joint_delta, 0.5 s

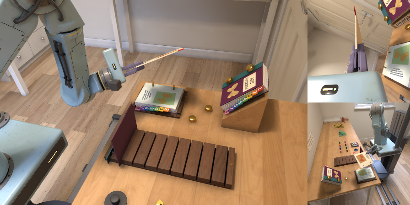R joints -39 42 17 141 64 -133 -85, 406 370 200, 80 57 18, 44 -35 -83, 2. Torso joints 494. Base. Camera 653 -213 611, -26 70 -66, 95 29 -6

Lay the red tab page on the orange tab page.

R375607550381846487704498
